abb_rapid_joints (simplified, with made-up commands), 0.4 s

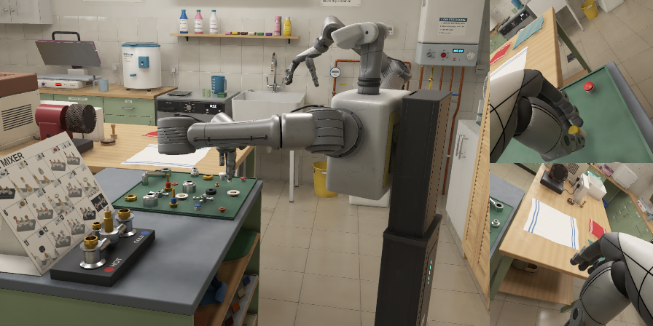R joints 26 98 16 111 -84 92 -150, 446 -402 1237, 0 0 -100, 100 0 0, 104, tips 9 -10 133, 25 112 135, 7 113 135, -11 113 131. L joints 77 44 -84 121 54 -50 45, 554 -44 924, -1 0 -100, -50 86 0, 8, tips 16 -37 134, 25 -61 135, 7 -62 136, -11 -45 63. Torso joints 696. Base. Camera -352 1361 1464, 49 -82 -28, -86 -52 2
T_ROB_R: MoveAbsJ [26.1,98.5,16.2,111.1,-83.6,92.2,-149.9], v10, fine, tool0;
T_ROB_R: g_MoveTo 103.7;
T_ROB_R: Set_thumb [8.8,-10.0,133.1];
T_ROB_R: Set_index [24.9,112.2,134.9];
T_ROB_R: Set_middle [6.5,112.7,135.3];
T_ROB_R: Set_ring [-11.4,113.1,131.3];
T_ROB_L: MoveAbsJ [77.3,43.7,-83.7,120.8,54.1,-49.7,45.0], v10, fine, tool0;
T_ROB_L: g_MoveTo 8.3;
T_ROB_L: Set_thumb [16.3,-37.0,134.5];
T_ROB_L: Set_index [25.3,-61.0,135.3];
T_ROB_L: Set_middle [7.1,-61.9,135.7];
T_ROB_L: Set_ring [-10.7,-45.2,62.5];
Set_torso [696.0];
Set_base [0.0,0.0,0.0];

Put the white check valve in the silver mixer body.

T_ROB_R: MoveAbsJ [26.2,98.6,16.0,111.1,-83.6,92.0,-149.8], v10, fine, tool0;
T_ROB_L: MoveAbsJ [82.6,49.1,-81.2,121.5,66.2,-48.3,36.9], v150, fine, tool0;
T_ROB_L: g_MoveTo 0.0;
T_ROB_L: Set_thumb [16.3,-45.1,132.5];
T_ROB_L: Set_index [25.0,-58.3,134.3];
T_ROB_L: Set_middle [6.6,-56.9,133.2];
T_ROB_L: Set_ring [-10.7,-45.2,62.4];
